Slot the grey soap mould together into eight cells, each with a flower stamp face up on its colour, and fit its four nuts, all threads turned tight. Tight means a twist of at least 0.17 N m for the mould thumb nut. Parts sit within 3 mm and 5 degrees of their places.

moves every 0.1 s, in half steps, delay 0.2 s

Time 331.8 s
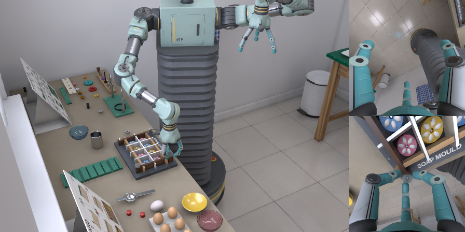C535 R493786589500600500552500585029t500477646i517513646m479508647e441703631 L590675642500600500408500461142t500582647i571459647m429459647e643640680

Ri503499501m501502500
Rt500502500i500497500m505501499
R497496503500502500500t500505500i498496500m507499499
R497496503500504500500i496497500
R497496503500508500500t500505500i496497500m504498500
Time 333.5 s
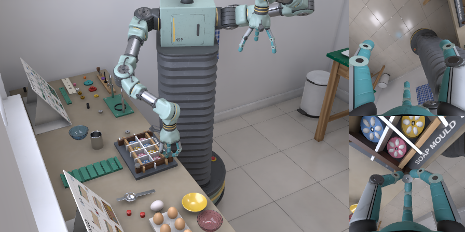C535 R493786589500600500582500557018t500483646i517506646m488511645e441705632 L589675642500600500408500461142t500582647i571459647m429459647e643640680

R498496504501524499500i473495486m516480486
R498496504501518499500
R498496504499516499500i473496486m516478486
R499496501499514499500
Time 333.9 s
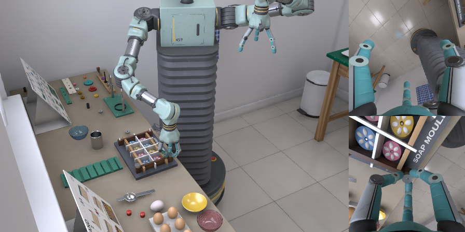C535 R493786589500600500591500541018t500483646i517505645m488512645e441706632 L589675642500600500408500461142t500582647i571459647m429459647e643640680

R499496501499514499500i475499487m516477485
R500496500500520500500
R500496500500530500500i474500487m516475485
R500496500500530500500
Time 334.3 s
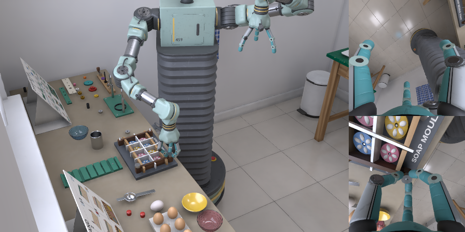C535 R493786589500600500594500533018t500483646i516504645m487513646e440707633 L589675642500600500408500461142t500582647i571459647m429459647e643640680

R500496500500524500500i474502487m515473485
R500496500500518500500
R499498501500496500500t501517491i474503487m514472484
hold
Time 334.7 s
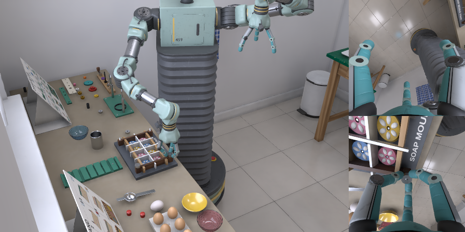C535 R493786589500600500598500518018t500483646i515504645m487512646e441708633 L589675642500600500408500461142t500582647i571459647m429459647e643640680

Rt501517491i474504488m514472484
hold
hold
Rt501513494i486495493m515483489
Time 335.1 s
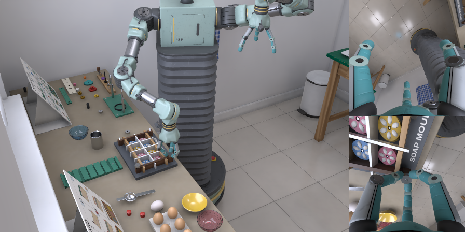C535 R493786589500600500598500522018t500483646i515506645m486512646e441708633 L589675642500600500408500461142t500582647i571459647m429459647e643640680

R496496501500502500500t500505498i503492500m505500498
Rt500499500i516490505m499512503
R498492504t500498500i517491505m497511503
R497478506500498500500t500497500i515492504m496508502
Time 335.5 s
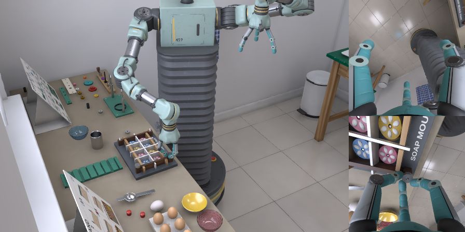C535 R493786589500600500598500521018t500482646i500518641m484498644e441708633 L589675642500600500408500461142t500582647i571459647m429459647e643640680

R490462510500494500500t500497499i513494502m497509501
R474456522500476500500t500493500i513499501m495508501
R458464543500454500500i509503501
R435480568500424500500m496502500
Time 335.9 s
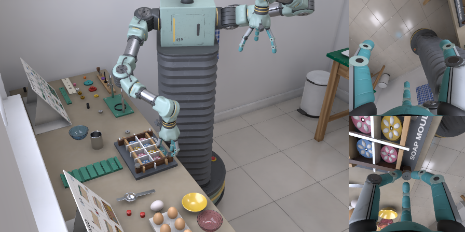C535 R493782589500600500597500523026t500478646i517510645m481511646e439706633 L590675642500600500408500461142t500582647i571459647m429459647e643640680

R417488587500402500500i502503501
R405496601500388500500
R400498606501382501500
R400498606501380501500
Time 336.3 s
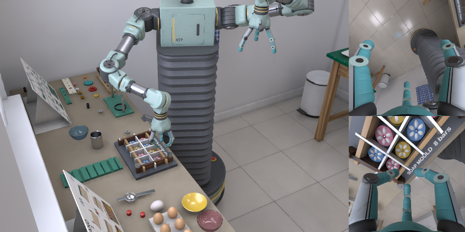C535 R481778601500600499576500565039t500472647i524513646m477514646e425701635 L589675642500600500408500461142t500582647i571459647m429459647e643640680

R400498606501378501500
R400498606500378500500
R398500608500378500500
R400502606500380500500
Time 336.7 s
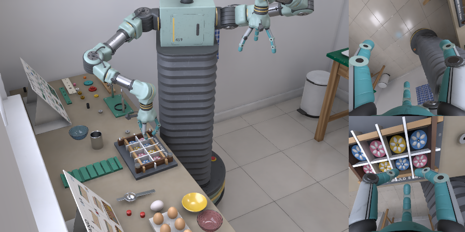C535 R463778620500600499513501599040t500472647i524514647m476514646e405694644 L589675642500600500408500461142t500582647i571459647m429459647e643640680

R402506604501382501500e425458572
R413520594501394501500e440470565
R426534579501410501500e459486553
R448552555500436500500
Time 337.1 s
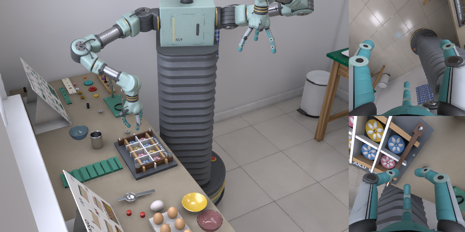C535 R446779638500600499443501582040t500472647i524514647m476514646e389687658 L589675642500600500408500461142t500582647i571459647m429459647e643640680

R467558534500460500500
R485552517500482500500
R496538507
R500520503500498500500
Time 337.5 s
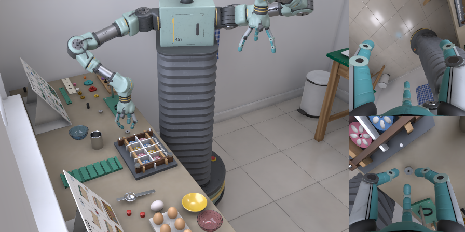C535 R437788648500600500416501555040t500472647i524514647m476514646e383687666 L589675642500600500408500461142t500582647i571459647m429459647e643640680

hold
R500500503
hold
hold
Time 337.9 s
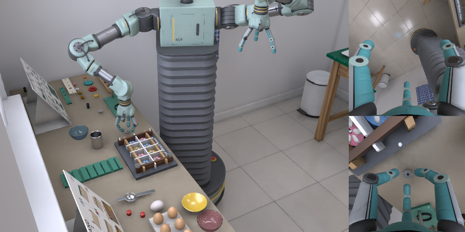C535 R436792648501600500415501553040t500472647i524514647m476514646e384689666 L589675642500600500408500461142t500582647i571459647m429459647e643640680

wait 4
R503498500
hold
hold
hold
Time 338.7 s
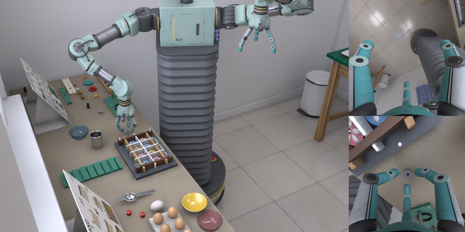C535 R436792648500600500415501553040t500472647i524514647m476514646e384690666 L589675642500600500408500461142t500582647i571459647m429459647e643640680

R499512501t500504500i496498500m503498500
R499524501501498501500t500505500
R499528501t500505500i495498500m503497500
R500520500t500505500i495498500m503498500
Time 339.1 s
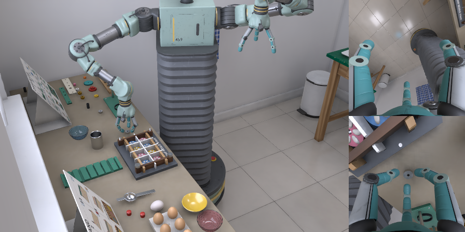C535 R436794648500600500415500553037t500474647i523513647m477514646e384690665 L589675642500600500408500461142t500582647i571459647m429459647e643640680

Rt500505500i496497500m503498500
Rt500505500i496497500m504498500
Rt500505500i496497500m504498500
Rt500505500i495497500m504498500
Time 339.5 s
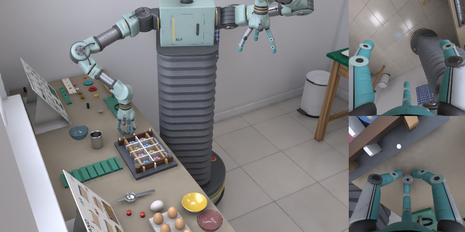C535 R436797648500600501415500552026t500480647i518511647m481511646e386693664 L589675642500600500408500461142t500582647i571459647m429459647e643640680

Rt500501500i498499500m501500500
Rt500504498i494497497m505497498
R500500503t500507496i490495494m509494495
Rt500509495i488493493m511493494
Rt500508496i489494494
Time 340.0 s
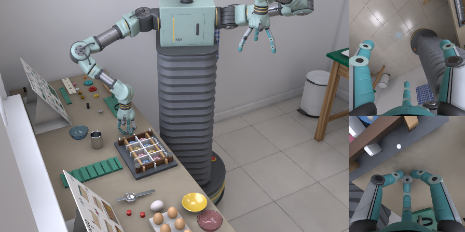C535 R436797648500600500415500553022t500483647i516509647m482510647e386692664 L589675642500600500408500461142t500582647i571459647m429459647e643640680

Ri490494495
R500494503
R501488501
R500470500500498500500
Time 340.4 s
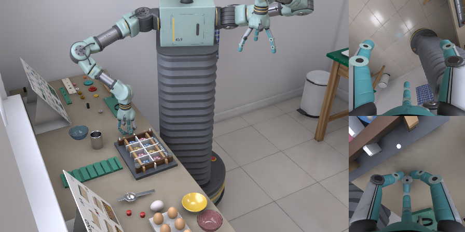C535 R436798648500600500415500552019t500484646i515509646m483509646e386693664 L589675642500600500408500461142t500582647i571459647m429459647e643640680

R500450497500490500500
R498432486500460500500
R495424474500426500500e490450498
R492432463500398500500e497446489
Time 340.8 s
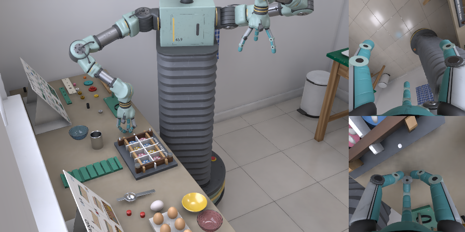C535 R436794648500600501414500551019t500484646i515509646m483509646e384690665 L589675642500600500408500461142t500582647i571459647m429459647e643640680

R493448460500386500500e506450480
R491466456500382500500e514450471
R491474456500382500500e512466478
R490482457500382500500e507484487
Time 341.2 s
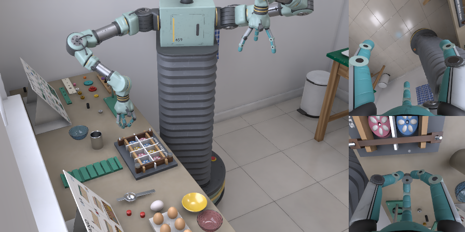C535 R435782642500600500400500501019t500484646i515509646m483509646e383681664 L589675642500600500408500461142t500582647i571459647m429459647e643640680

R491484459500380500500e506496492
R491488459500380500500e507500490
R493490457500378500500e509504489
R491494456500378500500e510504488
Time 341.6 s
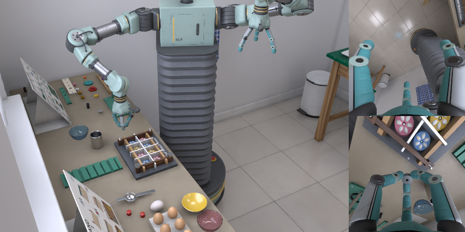C535 R433778634500600500425500434019t500484646i515509646m483509646e385676661 L589675642500600500408500461142t500582647i571459647m429459647e643640680

R491496456500378500500e515498481
R491496456500378500500e521488472
R491500459499382501500
R494504470499412501500
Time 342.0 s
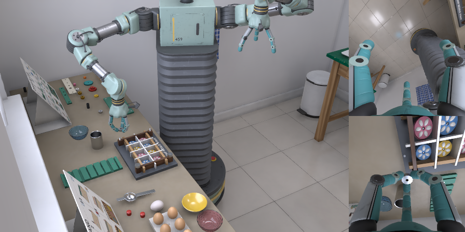C535 R432777626500600500489500401019t500484646i515509646m483509646e386677660 L589674642500600500408500461142t500582647i571459647m429459647e643639680

R496512484499450501500
R499514496500482500500
Ri489495495m511495495
hold
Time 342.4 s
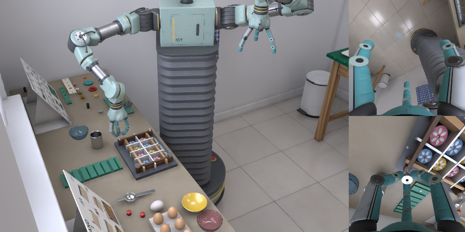C535 R431779619500600500545500411019t500484646i515509646m483509646e389675655 L589675642500600500408500461142t500582647i571459647m429459647e643640680

hold
hold
hold
hold
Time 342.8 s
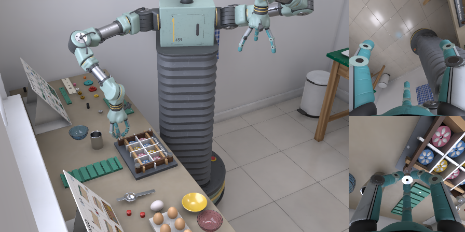C535 R430780619500600500547500412020t500484646i515509646m483510646e390676655 L589675642500600500408500461142t500582647i571459647m429459647e643640680

R501498504
R501500504
R503504506
R501506504
R500508503
R500508503
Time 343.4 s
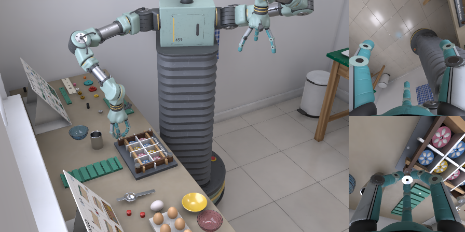C535 R431781620500600500547500412020t500484646i515509646m483510646e390676655 L589675642500600500408500461142t500582647i571459647m429459647e643640680

R500510503
R500510503
R500510503
R500510503t500507497i489495495m511493494
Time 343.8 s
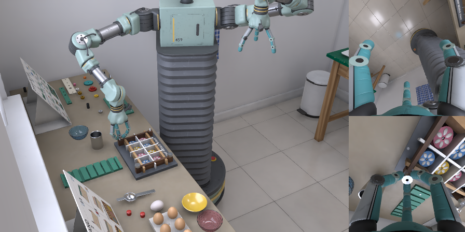C535 R431783620500600500547500412020t500484646i515509646m483510646e390677654 L589675642500600500408500461142t500582647i571459647m429459647e643640680

R501508501
hold
hold
hold
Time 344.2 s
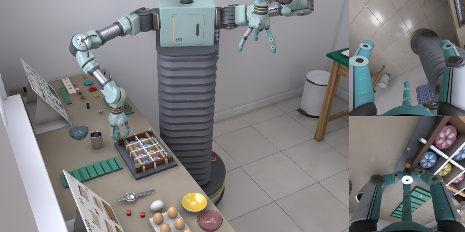C535 R431785620500600500547500412019t500484646i515509646m483509646e391679654 L589675642500600500408500461142t500582647i571459647m429459647e643640680

R500496503500548500500
R500498500500596500500
R500498500499634499500t500509496i488495494m512493494
R500498500499642499500
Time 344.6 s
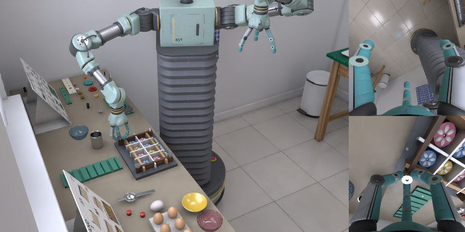C535 R431785620500600500534500406019t500484646i515509646m483510646e391679654 L589675642500600500408500461142t500582647i571459647m429459647e643640680

R499496499499644499500
R499498499500644500500
R497498500500644500500
R499498501500642500500
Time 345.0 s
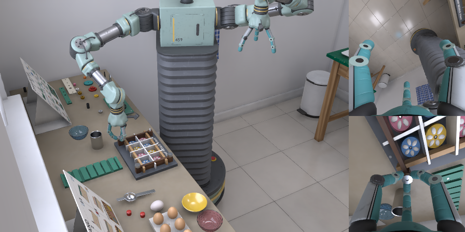C535 R431785619500600500450500413019t500483646i515508646m484510646e389684657 L589675642500600500408500461142t500582647i571459647m429459647e643640680

R499498501500642500500
R499498501500644500500e498516507
R499498501500644500500
R499498501500644500500
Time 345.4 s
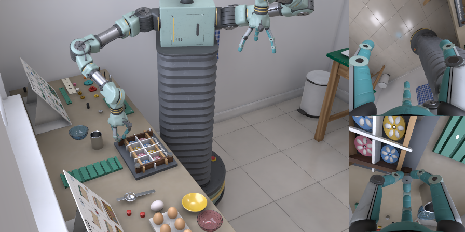C535 R431785619500600500402500482019t500483646i515508646m484509646e387688660 L589675642500600500408500461142t500582647i571459647m429459647e643640680

R500498503500642500500
R500498503500644500500
R500498503500644500500
R500498503500644500500
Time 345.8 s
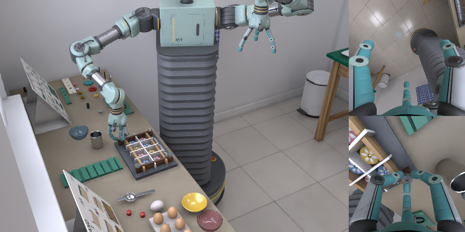C535 R431785619500600500424500565019t500483646i515508646m484510646e387691662 L589675642500600500408500461142t500582647i571459647m429459647e643640680

R500496503500642500500
R500496503500642500500
R500498503500644500500
R503498503500644500500m510492494
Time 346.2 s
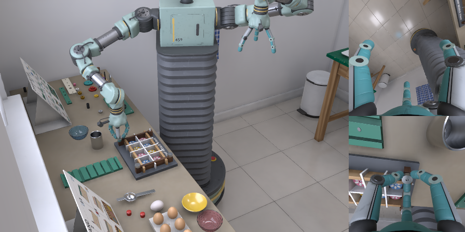C535 R430785619500600500501500600019t500483646i515508646m484510646e386696665 L589675642500600500408500461142t500582647i571459647m429459647e643640680

R503498503500644500500
R501498501500642500500e504520507
R501498501500642500500
R501498501500642500500
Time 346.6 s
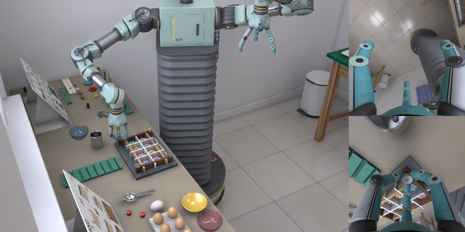C535 R430785619500600500578500562019t500483646i515508646m484509646e386700668 L589674642500600500408500461142t500582647i571459647m429459647e643640680

R501498501500644500500
R501498501499636499500
R500498500499596499500
hold
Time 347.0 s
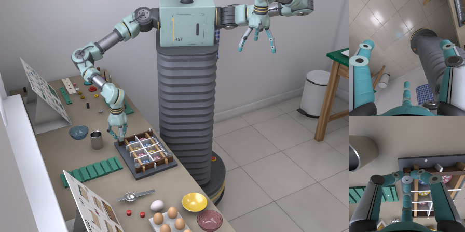C535 R430785619500600500598500480019t500483646i515508646m484509646e386704670 L589675642500600500408500461142t500582647i571459647m429459647e643640680

R501498499500512500500
hold
hold
R501498501500500500500
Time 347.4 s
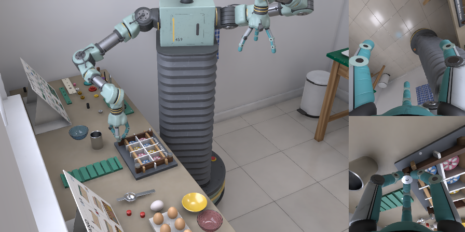C535 R431785620500600500587500450019t500483646i515508646m484509645e387707671 L589675642500600500408500461142t500582647i571459647m429459647e643640680

hold
hold
hold
R500496500499482501500t500508496i490496495m508494496
R500496500499460501500t500503498i496498498m504498498
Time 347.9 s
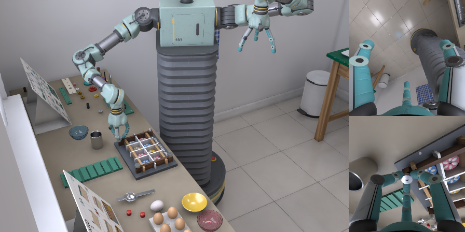C535 R431785620500600500586500450019t500483646i515508646m484509645e387707671 L589675642500600500408500461142t500582647i571459647m429459647e643640680

R500498500500422500500t500499500i501500500m500501500
R500498500500390500500t500498500i502501500m499501500
R500498500499368499500t500497500i503502500m498502500
R500498500499362499500m497502500
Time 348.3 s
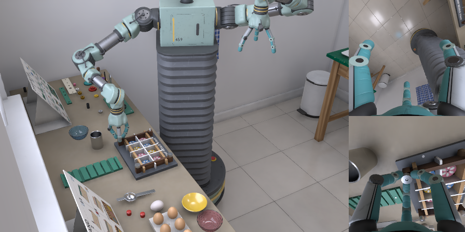C535 R431785619500600500597500477022t500482646i517509646m483509646e387706671 L589675642500600500408500461142t500582647i571459647m429459647e643640680

R500498503500362500500m498501500
R500496503500362500500t500498500i501501500m500501500
R500496503500362500500m501500500
R500498503500360500500t500498500i501501500m500500501
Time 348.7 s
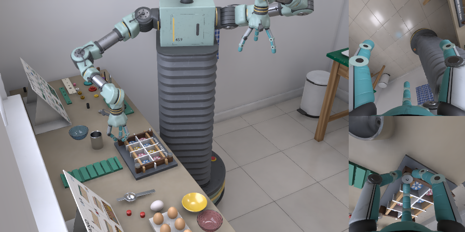C535 R431786619500600500582500557027t500479646i519511646m480511646e386702668 L589675642500600500408500461142t500582647i571459647m429459647e643640680

R500498503499360501500m499500501e503474480
R500498503499360501500m499501501
R501496501500362500500
R500498503500362500500
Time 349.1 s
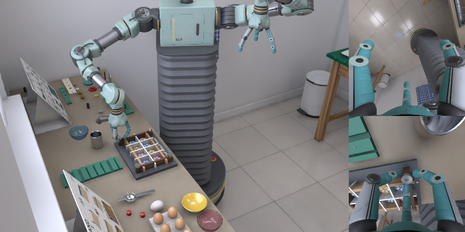C535 R431786619500600500511500599030t500477646i520511646m480511646e386698666 L589675642500600500408500461142t500582647i571459647m429459647e643640680

R501498501500362500500
R500498503500362500500
R501498501500360500500
R500498503500360500500
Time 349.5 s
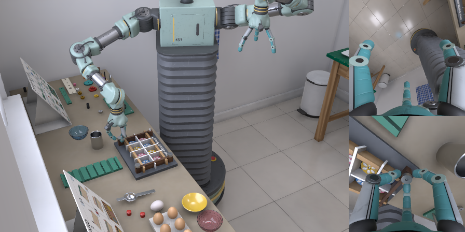C535 R431786619500600500433500574030t500477646i520511646m480511647e386694664 L589675642500600500408500461142t500582647i571459647m429459647e643640680

R501498501500360500500
R500496503500362500500e508476482
R500496503500362500500
R499496501500362500500
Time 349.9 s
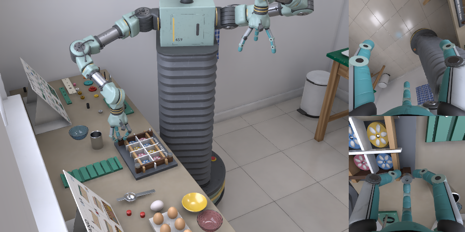C535 R431786619500600500400500497030t500477646i520511646m480511647e387690661 L589675642500600500408500461142t500582647i571459647m429459647e643640680

R501498501500362500500
R500498500500362500500
R501498501500360500500
R500498503500360500500
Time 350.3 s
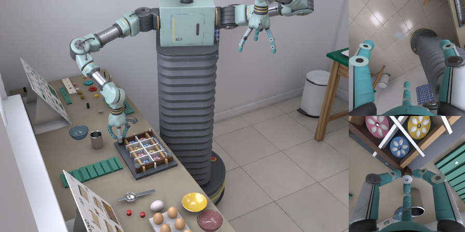C535 R431786619500600500436500423030t500477646i520511646m480511647e388686659 L589675642500600500408500461142t500582647i571459647m429459647e643640680

R500498503500360500500e515476478
R500498503500370500500
R500498500500410500500
R501496501500454500500
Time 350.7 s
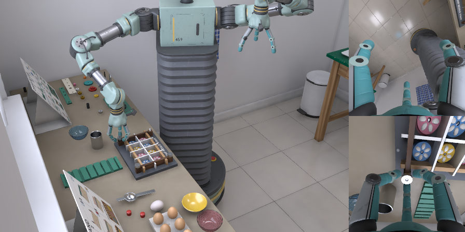C535 R431786619500600500516500401030t500477646i520511646m480511647e389682656 L589675642500600500408500461142t500582647i571459647m429459647e643640680

hold
hold
hold
R499498501500504500500t500504500i497498500m504498500
